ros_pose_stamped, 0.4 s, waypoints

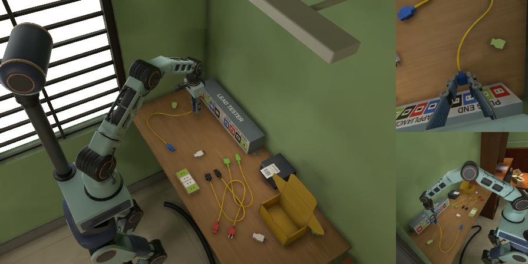R 613 248 87, 8 0 -100, 3 100 0, 25. Base. Camera -63 -806 1378, 35 54 -76, 85 -53 1
pose: {position: {x: 0.6126, y: 0.2477, z: 0.0871}, orientation: {x: 0.016, y: 0.999, z: -0.001, w: 0.041}}
gripper: {position: 0.0255}
base: {forward: 0.0000, left: 0.0000, turn_left: 0.000}

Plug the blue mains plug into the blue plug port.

pose: {position: {x: 0.6393, y: 0.2495, z: 0.0604}, orientation: {x: 0.016, y: 0.999, z: 0.003, w: 0.042}}
gripper: {position: 0.0000}
